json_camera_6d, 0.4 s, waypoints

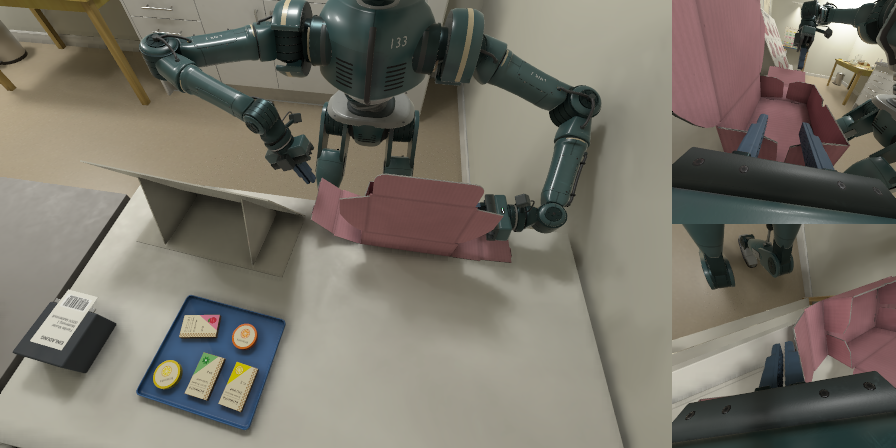R -72 -124 857, 47 56 68, 87 -14 -48, 5. L 298 -20 800, -97 -3 25, 18 -79 59, 45. Base. Camera 738, -1 -55 -83
{"right": {"position": [-0.072, -0.124, 0.857], "rotation": [0.175, -0.816, 0.550, 0.867, -0.137, -0.479], "gripper": 0.005}, "left": {"position": [0.298, -0.020, 0.800], "rotation": [-0.176, -0.618, -0.766, 0.176, -0.785, 0.594], "gripper": 0.045}, "base": [0.000, 0.000, 0.000]}

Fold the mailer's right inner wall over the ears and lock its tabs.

{"right": {"position": [-0.082, -0.121, 0.870], "rotation": [0.173, -0.820, 0.545, 0.864, -0.139, -0.484], "gripper": 0.000}, "left": {"position": [0.299, -0.013, 0.809], "rotation": [-0.199, -0.605, -0.771, 0.174, -0.796, 0.580], "gripper": 0.047}, "base": [0.000, 0.000, 0.001]}
